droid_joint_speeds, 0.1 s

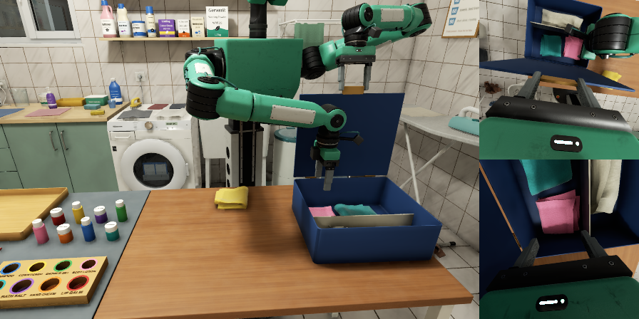R joints 83 11 -99 93 -97 80 9, 527 56 972, -1 0 -100, 96 -26 -1, 82. L joints 129 51 -105 129 -74 81 61, 451 186 1253, 23 -6 -97, -26 -97 0, 70. Torso joints 740. Base. Camera 1227 -449 1391, -88 28 -39, 30 95 0

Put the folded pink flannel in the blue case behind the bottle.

[0.02, 0.09, 0.00, 0.10, 0.01, 0.02, 0.00, 0.20, 0.00, 0.00, 0.00, 0.00, 0.00, 0.00, 0.00, 0.41, 0.000, 0.000, 0.000, 0.00]
